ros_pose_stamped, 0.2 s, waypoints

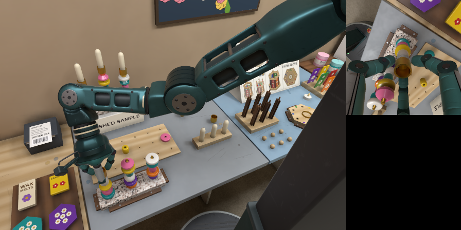R 92 485 158, 1 0 -100, 94 35 1, 33, tips 0 -25 153, 22 12 152, -22 12 153. Base. Camera -283 315 730, 73 -7 -68, -7 -100 3
pose: {position: {x: 0.0921, y: 0.4851, z: 0.1579}, orientation: {x: 0.570, y: 0.821, z: 0.005, w: 0.003}}
gripper: {position: 0.0334}
thumb: {thumb_x: 0.0000, thumb_y: -0.0250, thumb_z: 0.1528}
index: {index_x: 0.0216, index_y: 0.0125, index_z: 0.1521}
middle: {middle_x: -0.0216, middle_y: 0.0125, middle_z: 0.1527}
base: {forward: 0.0000, left: 0.0000, turn_left: 0.000}

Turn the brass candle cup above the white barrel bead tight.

pose: {position: {x: 0.0909, y: 0.4849, z: 0.1598}, orientation: {x: 0.399, y: 0.917, z: 0.005, w: 0.003}}
gripper: {position: 0.0331}
thumb: {thumb_x: 0.0000, thumb_y: -0.0246, thumb_z: 0.1528}
index: {index_x: 0.0213, index_y: 0.0127, index_z: 0.1526}
middle: {middle_x: -0.0213, middle_y: 0.0121, middle_z: 0.1527}
